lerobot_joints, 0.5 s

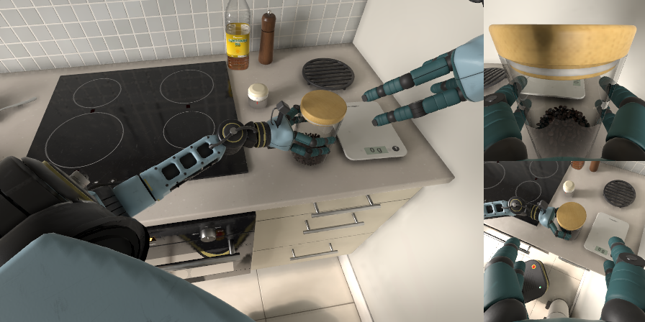R joints 74 19 -45 96 -103 92 -92, 504 31 1225, 22 58 -79, 93 -36 0, 112, tips 19 -66 131, 19 66 131, -19 66 131, -19 -66 131. L joints 5 31 -14 98 -84 26 -156, 583 157 999, 76 -64 -12, -65 -76 -1, 94, tips 19 53 131, 19 -57 131, -19 -57 132, -19 54 131. Torso joints 779. Camera 114 44 1470, 48 35 -80, 59 -81 0
{"right_j1.pos": 73.8, "right_j2.pos": 18.6, "right_j3.pos": -45.3, "right_j4.pos": 96.5, "right_j5.pos": -103.0, "right_j6.pos": 91.6, "right_j7.pos": -91.7, "right_grip.pos": 100, "right_thumb_x.pos": 18.6, "right_thumb_y.pos": -66.3, "right_thumb_z.pos": 131.4, "right_index_x.pos": 18.6, "right_index_y.pos": 66.4, "right_index_z.pos": 131.4, "right_middle_x.pos": -18.6, "right_middle_y.pos": 66.1, "right_middle_z.pos": 131.1, "right_ring_x.pos": -18.6, "right_ring_y.pos": -66.0, "right_ring_z.pos": 131.2, "left_j1.pos": 4.6, "left_j2.pos": 30.7, "left_j3.pos": -14.5, "left_j4.pos": 97.9, "left_j5.pos": -83.8, "left_j6.pos": 26.1, "left_j7.pos": -156.4, "left_grip.pos": 84, "left_thumb_x.pos": 18.5, "left_thumb_y.pos": 53.5, "left_thumb_z.pos": 131.3, "left_index_x.pos": 18.6, "left_index_y.pos": -56.9, "left_index_z.pos": 131.2, "left_middle_x.pos": -18.6, "left_middle_y.pos": -56.6, "left_middle_z.pos": 131.6, "left_ring_x.pos": -18.6, "left_ring_y.pos": 53.6, "left_ring_z.pos": 131.4, "t1.pos": 778.7}

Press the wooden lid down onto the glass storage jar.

{"right_j1.pos": 73.7, "right_j2.pos": 18.7, "right_j3.pos": -45.3, "right_j4.pos": 96.6, "right_j5.pos": -103.1, "right_j6.pos": 91.5, "right_j7.pos": -91.7, "right_grip.pos": 100, "right_thumb_x.pos": 18.6, "right_thumb_y.pos": -65.8, "right_thumb_z.pos": 131.4, "right_index_x.pos": 18.6, "right_index_y.pos": 66.3, "right_index_z.pos": 131.5, "right_middle_x.pos": -18.6, "right_middle_y.pos": 66.4, "right_middle_z.pos": 131.0, "right_ring_x.pos": -18.6, "right_ring_y.pos": -65.5, "right_ring_z.pos": 131.8, "left_j1.pos": 4.5, "left_j2.pos": 30.7, "left_j3.pos": -14.4, "left_j4.pos": 97.9, "left_j5.pos": -83.6, "left_j6.pos": 26.1, "left_j7.pos": -156.6, "left_grip.pos": 100, "left_thumb_x.pos": 18.4, "left_thumb_y.pos": 67.2, "left_thumb_z.pos": 131.4, "left_index_x.pos": 18.6, "left_index_y.pos": -67.0, "left_index_z.pos": 130.8, "left_middle_x.pos": -18.6, "left_middle_y.pos": -66.4, "left_middle_z.pos": 131.2, "left_ring_x.pos": -18.6, "left_ring_y.pos": 66.7, "left_ring_z.pos": 131.4, "t1.pos": 778.6}
